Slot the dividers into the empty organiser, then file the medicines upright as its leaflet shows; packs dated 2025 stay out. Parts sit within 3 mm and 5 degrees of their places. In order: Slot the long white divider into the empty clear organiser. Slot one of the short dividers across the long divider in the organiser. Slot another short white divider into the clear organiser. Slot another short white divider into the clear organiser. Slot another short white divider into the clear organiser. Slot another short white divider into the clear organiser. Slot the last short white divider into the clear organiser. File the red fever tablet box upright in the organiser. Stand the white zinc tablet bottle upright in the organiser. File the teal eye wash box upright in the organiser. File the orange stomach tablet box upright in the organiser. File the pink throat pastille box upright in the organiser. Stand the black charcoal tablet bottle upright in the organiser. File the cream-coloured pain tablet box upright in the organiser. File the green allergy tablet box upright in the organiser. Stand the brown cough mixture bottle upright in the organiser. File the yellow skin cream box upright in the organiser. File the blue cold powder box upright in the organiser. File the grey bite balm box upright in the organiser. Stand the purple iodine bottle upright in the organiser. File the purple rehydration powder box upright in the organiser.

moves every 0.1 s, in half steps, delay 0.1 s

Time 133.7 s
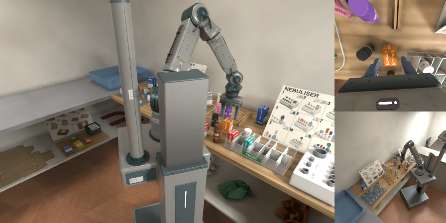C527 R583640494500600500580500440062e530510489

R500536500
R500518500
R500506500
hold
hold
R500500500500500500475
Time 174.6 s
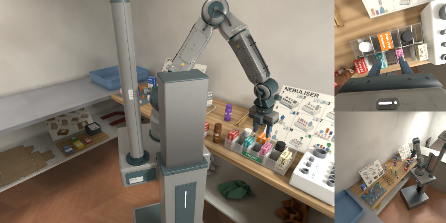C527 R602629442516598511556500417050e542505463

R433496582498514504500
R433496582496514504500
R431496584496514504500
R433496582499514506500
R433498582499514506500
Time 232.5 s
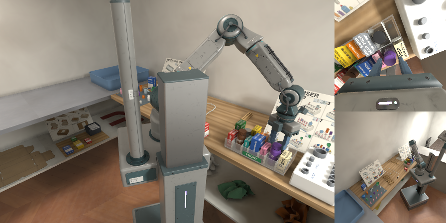C527 R616633424500600500538500407047e562521468

R548464458503488494500
R566478440503486494500
R575488433505484491500
R577492431505484491503e545536440
R576496429505484491500e547542438
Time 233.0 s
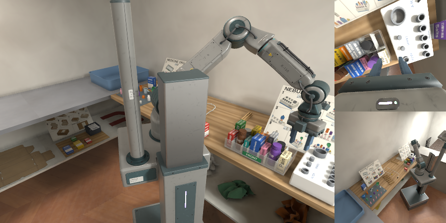C527 R631625410506600504549500413047e566522458

R579498433505484491500e544546430
R579498431505484489500e540550425
R577498431507484489500e537556421
R577498431507482491500
R575498433507484491500
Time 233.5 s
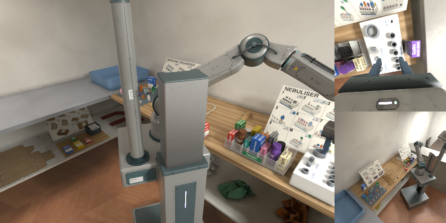C527 R652624391513599511561501421050e578536439

R573498437507486491500
R559494449505488491500
R538494465503492494500
R522494483502496496500
R509500493
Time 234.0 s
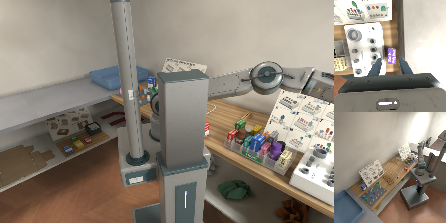C527 R668623378517597517570500429050e584555417

R502504498
R500502500
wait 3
R500500500
hold
hold
R500514502500506500500
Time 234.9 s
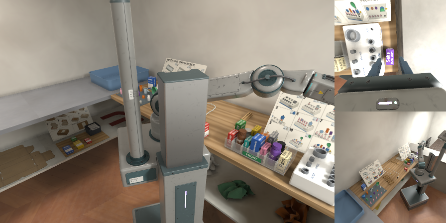C527 R668624378517597517570500429050e584557415

R500532504500512500500
R500554504500514500500
R500564504500512500500
R500554502500508500500
R500536500
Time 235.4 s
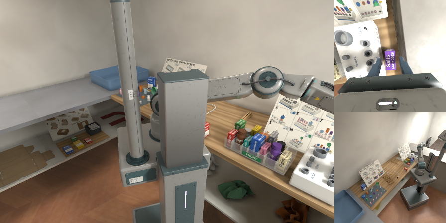C527 R668636378518597515563500422050e586560417

R500516500
R500508500
hold
R500500500500500500476
hold
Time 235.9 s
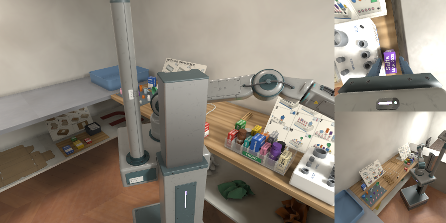C527 R669639378519597515562500422050e586562417

hold
hold
R500494500
R500482500500500500495
R498460500
R498438500
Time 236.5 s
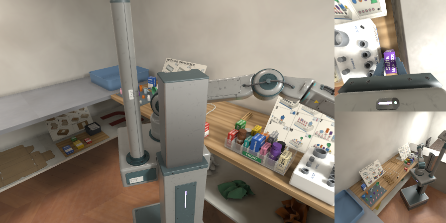C527 R669638378519597515562500422029e586561417

R500422500
R500418500
R493420507e489464513
R480424522500498500500
R467434542500496500500
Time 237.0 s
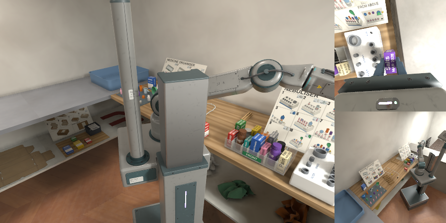C527 R668618379519597515562500422029e583552418

R453450560500496500500
R440468571500496502500
R436480578500496502500
R434486578500496502500
R434490576500494502500
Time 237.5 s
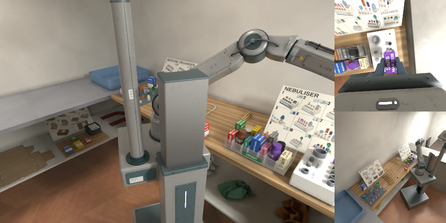C527 R655606395519597516565500424029e574529435

R434492576e446442559
R436494578500496500500e444448557
R438500576500496500500
R442508569500496502500
R456514553500496502500
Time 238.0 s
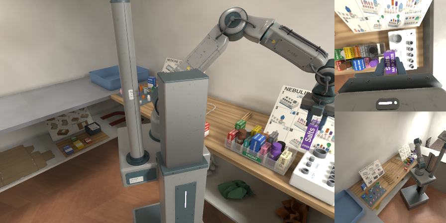C527 R637605416518597516568500427029e559513450

R474514533
R490512515
R496510504
R500506500
hold
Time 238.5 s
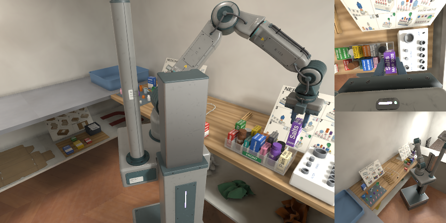C527 R630608424517597517569500428029e553510454

R500502500
hold
R500500500
hold
hold
R511500511
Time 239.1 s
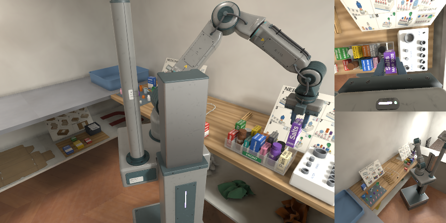C527 R630609424517597517569500428029e554510454

R521502522
R525512525
R523526524
R516544512
R506558503
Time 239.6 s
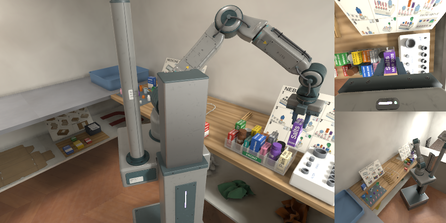C527 R636613429517597517569500428029e557513456

R500558500
R498552500
R498548500
R500546500
R500550498
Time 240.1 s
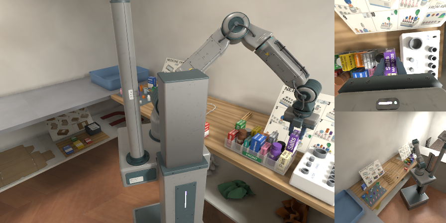C527 R636627429517597517569500428029e563518455

R500552498
R500542500e518522502
R500524500
R498510500
hold
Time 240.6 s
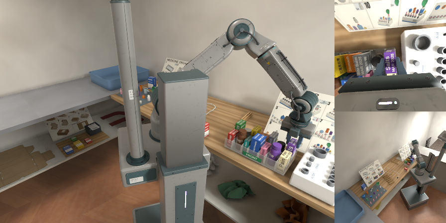C527 R636638429517597517569500428029e568524455

R500504500
hold
hold
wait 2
R500504500500500500513
hold
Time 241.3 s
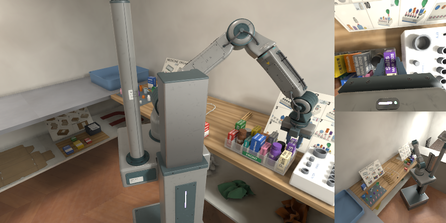C527 R636638429517597517569500428031e568524455

R500502500
hold
R500494500
R500484500
R498468500498500500500
R494450499496500502500
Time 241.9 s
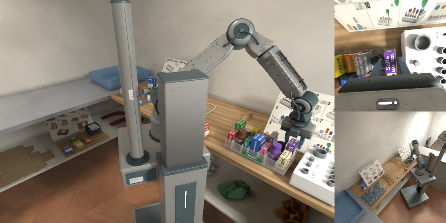C527 R636637429517597517569500428042e568523455

R482438500493500509500
R466432500486500516500
R454434501482500518500
R448440500484500518500
R456452499488500516540
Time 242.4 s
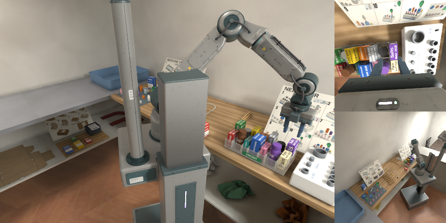C527 R629621429508599507569500428042e559516461

R470464499491500511540
R484480502493500507540
R494496501496500502536
R498504500
R500504498
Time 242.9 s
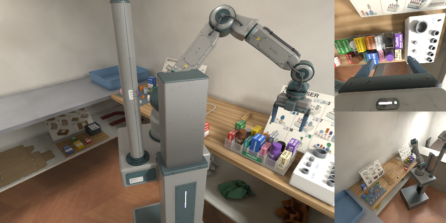C527 R622613429500600500569500428110e553513465

R500502500
hold
hold
hold
hold
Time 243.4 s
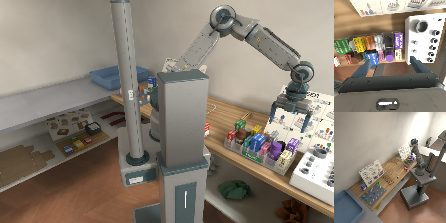C527 R622613429500600500569500428110e553513465

hold
hold
hold
hold
hold
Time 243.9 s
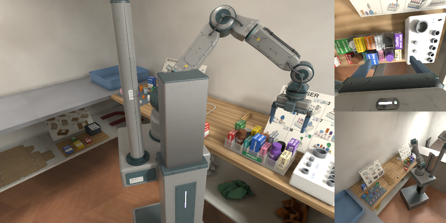C527 R622613429500600500569500428110e553513465

done
